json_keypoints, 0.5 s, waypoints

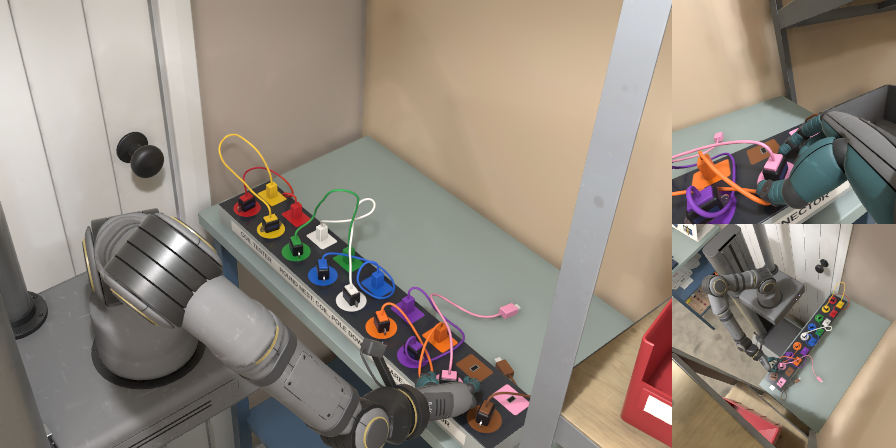R 351 -272 916, 61 56 -56, 69 -73 2, 22, tips 14 16 104, 13 64 105, 6 36 59. Base. Camera -251 -778 1838, 48 59 -65, 78 -62 1
{"arm": {"points": [278.2, -339.0, 983.5, 336.7, -256.6, 915.4, 365.5, -287.0, 916.3], "thumb": [13.8, 15.6, 104.1], "index": [12.8, 63.9, 105.0], "middle": [5.6, 36.2, 59.3]}, "base": [0.0, 0.0, 0.000]}

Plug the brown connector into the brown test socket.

{"arm": {"points": [297.9, -349.1, 1053.7, 344.3, -273.3, 970.6, 373.4, -301.8, 970.7], "thumb": [12.7, 16.1, 104.1], "index": [12.8, 62.2, 105.3], "middle": [5.6, 36.3, 62.4]}, "base": [-0.1, -0.2, 0.000]}
